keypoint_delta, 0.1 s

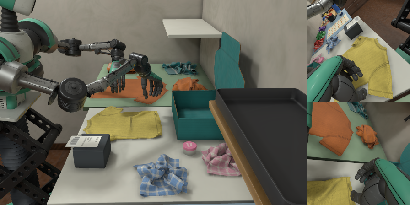R -23 502 1255, -1 100 0, 54 1 84, 28, tips 15 26 124, 21 68 125, 4 69 125, -13 69 122, -28 71 109. L -194 502 1333, -1 100 -1, -3 1 100, 28, tips 15 -25 124, 21 -68 125, 4 -68 125, -13 -69 122, -28 -71 109. Base. Camera 1418, 0 40 92, 100 0 0

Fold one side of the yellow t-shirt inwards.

R499517501498501496503501504t500500500i500500500m500500500r500500500l500501500 L499519500501501500501501500t500500500i500500500m500500500r500500500l500500500 B500500500
